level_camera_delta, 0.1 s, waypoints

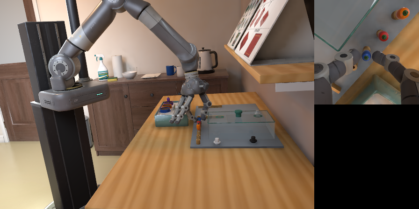R 153 363 1075, 9 98 -15, -91 2 -42, 19, tips 0 -23 176, 30 125 157, 0 20 178, -30 120 161. Base. Camera 422, -2 26 97, 100 9 0

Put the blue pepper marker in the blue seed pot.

R500500500500500500501t500500500i500501500m500501501r500504496 B500500500
